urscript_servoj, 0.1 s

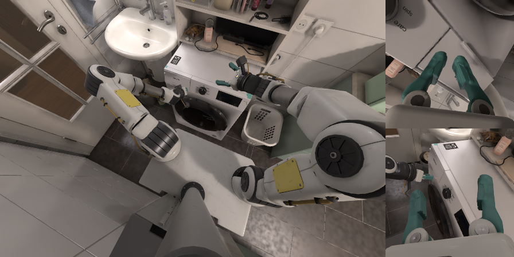R joints -13 1 5 132 -75 -41 23, 424 67 1088, 44 81 -39, 87 -28 41, 72. L joints 77 69 49 130 2 -39 -33, 464 295 814, 77 5 -64, -40 82 -41, 9. Torso joints 637. Camera -7 24 1512, 33 15 -93, 41 -91 0
servoj([-0.2252, 0.0224, 0.0819, 2.3113, -1.3015, -0.7241, 0.3990]) # right
rq_move(0) # right
servoj([1.3434, 1.2053, 0.8507, 2.2640, 0.0328, -0.6774, -0.5725]) # left
rq_move(222) # left
set_torso([0.637])

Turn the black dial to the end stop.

servoj([-0.2245, 0.0209, 0.0814, 2.3098, -1.3048, -0.7240, 0.4031]) # right
servoj([1.5433, 1.5542, 0.9387, 2.3083, -0.1169, -0.7911, -0.3180]) # left
rq_move(116) # left
